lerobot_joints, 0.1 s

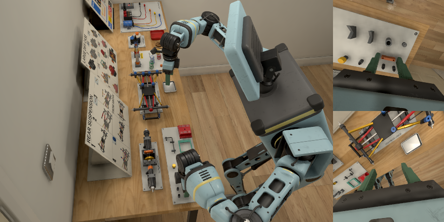R joints 145 65 -99 114 -76 98 -112, 449 -332 175, 1 0 -100, -33 -95 0, 70. L joints 118 46 -94 118 -95 85 -107, 448 191 17, 0 0 -100, -3 100 0, 46. Torso joints 346. Base. Camera 604 795 1147, -8 -68 -73, -99 12 0
{"right_j1.pos": 145.1, "right_j2.pos": 65.5, "right_j3.pos": -98.6, "right_j4.pos": 114.4, "right_j5.pos": -76.0, "right_j6.pos": 97.6, "right_j7.pos": -111.9, "right_grip.pos": 64, "left_j1.pos": 118.0, "left_j2.pos": 46.4, "left_j3.pos": -94.4, "left_j4.pos": 118.0, "left_j5.pos": -95.2, "left_j6.pos": 85.0, "left_j7.pos": -106.6, "left_grip.pos": 42, "t1.pos": 345.6, "forward.pos": 0.0, "left.pos": 0.0, "turn_left.pos": 0.0}

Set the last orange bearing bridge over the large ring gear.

{"right_j1.pos": 145.1, "right_j2.pos": 65.5, "right_j3.pos": -98.6, "right_j4.pos": 114.4, "right_j5.pos": -76.0, "right_j6.pos": 97.6, "right_j7.pos": -111.9, "right_grip.pos": 64, "left_j1.pos": 118.0, "left_j2.pos": 46.4, "left_j3.pos": -94.4, "left_j4.pos": 118.1, "left_j5.pos": -95.2, "left_j6.pos": 85.0, "left_j7.pos": -107.1, "left_grip.pos": 28, "t1.pos": 345.6, "forward.pos": -0.1, "left.pos": 0.0, "turn_left.pos": 0.0}
